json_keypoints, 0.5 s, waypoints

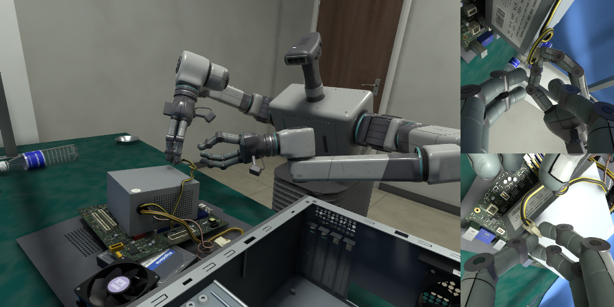R 803 -9 142, 40 26 -88, 52 72 46, 0, tips 0 -7 144, 12 9 146, -12 -3 142. L 734 30 152, 76 -64 -15, 43 31 85, 23, tips 0 21 146, 12 -20 147, -12 -20 147. Camera 1114 528 355, -65 -70 -31, -74 67 5
{"right": {"points": [754.5, -40.4, 247.4, 797.6, -15.8, 137.7, 808.1, -1.4, 146.8], "thumb": [0.0, -7.3, 144.1], "index": [11.5, 9.1, 146.4], "middle": [-11.5, -2.5, 142.4]}, "left": {"points": [643.6, 106.5, 170.9, 743.7, 36.8, 170.6, 724.9, 23.4, 134.1], "thumb": [0.0, 20.7, 145.5], "index": [11.5, -19.6, 146.7], "middle": [-11.5, -19.6, 146.7]}}

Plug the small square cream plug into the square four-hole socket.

{"right": {"points": [756.3, -39.4, 246.7, 799.4, -14.8, 137.0, 809.9, -0.4, 146.2], "thumb": [0.0, 6.7, 137.2], "index": [11.5, -10.8, 136.4], "middle": [-11.5, -7.8, 139.5]}, "left": {"points": [644.9, 106.1, 169.6, 744.9, 36.4, 169.5, 726.4, 23.0, 133.5], "thumb": [0.0, 19.3, 145.1], "index": [11.5, -18.8, 146.2], "middle": [-11.5, -18.8, 146.2]}}
